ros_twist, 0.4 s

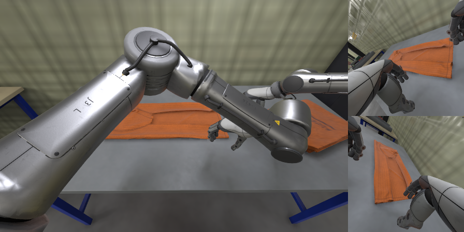R 635 -333 932, 4 4 -100, 65 76 5, 59, tips 12 13 134, 25 88 135, 6 89 135, -12 89 132. L 472 -195 933, 4 4 -100, -65 -76 -6, 59, tips 12 -13 134, 25 -89 135, 7 -89 135, -11 -89 131. Base. Head 0 42. Camera 139 -4 1363, 74 0 -67, 0 -100 0

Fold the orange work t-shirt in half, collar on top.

right_twist: {linear: {x: 0.000, y: 0.001, z: 0.000}, angular: {x: 0.00, y: 0.00, z: 0.00}}
right_gripper: {position: 0.059}
right_thumb: {thumb_x: 0.000, thumb_y: 0.000, thumb_z: 0.000}
right_index: {index_x: 0.000, index_y: 0.000, index_z: 0.000}
right_middle: {middle_x: 0.000, middle_y: 0.000, middle_z: 0.000}
right_ring: {ring_x: 0.000, ring_y: 0.000, ring_z: 0.000}
left_twist: {linear: {x: 0.000, y: 0.001, z: 0.000}, angular: {x: 0.00, y: 0.00, z: 0.00}}
left_gripper: {position: 0.059}
left_thumb: {thumb_x: 0.000, thumb_y: 0.000, thumb_z: 0.000}
left_index: {index_x: 0.000, index_y: 0.000, index_z: 0.000}
left_middle: {middle_x: 0.000, middle_y: 0.000, middle_z: 0.000}
left_ring: {ring_x: 0.000, ring_y: 0.000, ring_z: 0.000}
cmd_vel: {linear: {x: -0.002, y: -0.066}, angular: {z: 0.105}}
head: {pan: 0.00, tilt: 0.00}
